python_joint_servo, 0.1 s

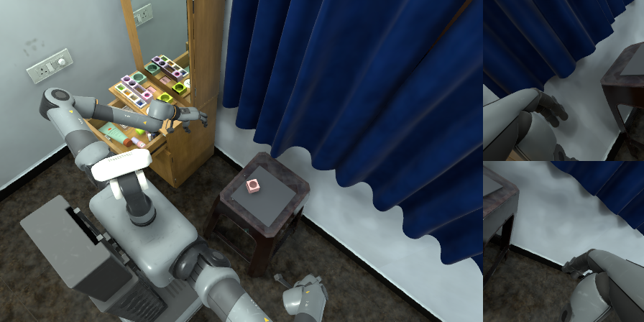R joints 38 127 -83 125 -139 12 -106, 338 -469 132, 0 0 -100, 97 -25 0, 96, tips 17 -13 122, 29 106 123, 6 107 125, -18 107 121. L joints -3 100 -28 127 31 -14 58, 516 306 203, 21 -11 -97, -91 35 -24, 61, tips 17 -8 124, 27 -85 125, 6 -85 125, -13 -40 67. Torso joints 412. Base. Camera -47 -330 1365, 43 28 -86, 68 -72 11
right.servo_j([0.660, 2.213, -1.454, 2.179, -2.419, 0.218, -1.848])
right.gripper.move(0.096)
right.move_thumb(0.017, -0.013, 0.122)
right.move_index(0.029, 0.106, 0.123)
right.move_middle(0.006, 0.107, 0.125)
right.move_ring(-0.018, 0.107, 0.121)
left.servo_j([-0.058, 1.737, -0.480, 2.210, 0.546, -0.251, 1.007])
left.gripper.move(0.061)
left.move_thumb(0.017, -0.008, 0.124)
left.move_index(0.027, -0.085, 0.125)
left.move_middle(0.006, -0.085, 0.125)
left.move_ring(-0.013, -0.040, 0.067)
torso.move(0.412)
base.move(0.000, 0.000, 0.000)

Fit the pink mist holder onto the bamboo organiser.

left.servo_j([-0.063, 1.531, -0.445, 2.266, 0.411, -0.506, 1.117])
